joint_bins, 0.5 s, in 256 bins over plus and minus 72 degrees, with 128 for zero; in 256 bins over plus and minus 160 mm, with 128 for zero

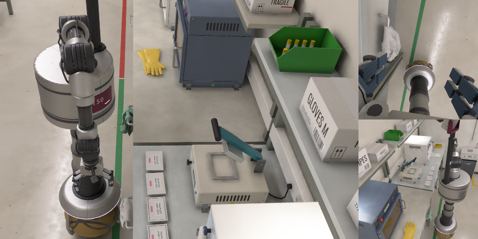R joints 35 70 103 10 6 1, 379 -239 955, 2 1 -100, -72 -70 -2, 120. Torso joints 363. Camera 1220 -853 2261, -44 60 -67, 76 64 8

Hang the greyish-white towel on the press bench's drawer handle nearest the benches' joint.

128 126 130 123 129 133 255 128
